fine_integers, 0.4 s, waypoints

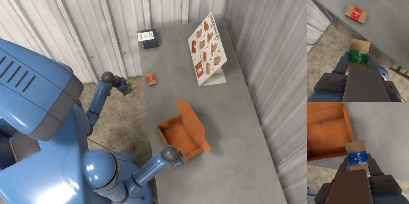R 421 -197 915, 21 0 -98, -2 -100 0, 54. L 388 381 904, 41 3 -91, 9 -100 1, 54. Base. Camera 186 -546 2404, 18 44 -88, 88 -48 -6
42078,-19660,91455,-31244,393,-3239,5377,38768,38126,90431,-30512,-1465,-6655,5359,0,0,0

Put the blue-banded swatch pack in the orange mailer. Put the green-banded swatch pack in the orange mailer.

42028,-19552,91521,-31256,392,-3246,5139,38747,38221,90401,-30524,-1468,-6657,5088,-137,-943,108
